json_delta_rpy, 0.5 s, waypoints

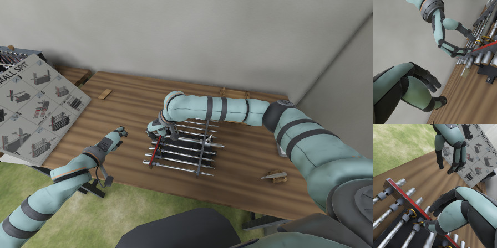R 449 -8 113, -4 -8 -100, 44 90 -9, 17, tips 13 25 104, 17 55 106, 4 54 105. L 467 124 136, 60 -16 -79, -57 61 -56, 18, tips 12 -24 104, 17 -54 105, 3 -55 105. Base. Camera 109 -20 613, 60 -17 -78, -25 -97 2

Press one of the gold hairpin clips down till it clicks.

{"right": {"position": {"x": -5.6, "y": -11.3, "z": 14.5}, "rotation": {"roll": 9.3, "pitch": -4.4, "yaw": 1.5}, "grip": 0.22, "thumb": {"thumb_x": -0.2, "thumb_y": -0.7, "thumb_z": 0.0}, "index": {"index_x": 0.0, "index_y": 0.1, "index_z": 0.0}, "middle": {"middle_x": 0.0, "middle_y": 0.1, "middle_z": 0.0}}, "left": {"position": {"x": -0.1, "y": 0.3, "z": 0.1}, "rotation": {"roll": 0.1, "pitch": 0.1, "yaw": -0.1}, "thumb": {"thumb_x": -0.1, "thumb_y": 0.1, "thumb_z": 0.0}, "index": {"index_x": 0.0, "index_y": -0.4, "index_z": -0.3}, "middle": {"middle_x": 0.0, "middle_y": 0.2, "middle_z": -0.1}}}
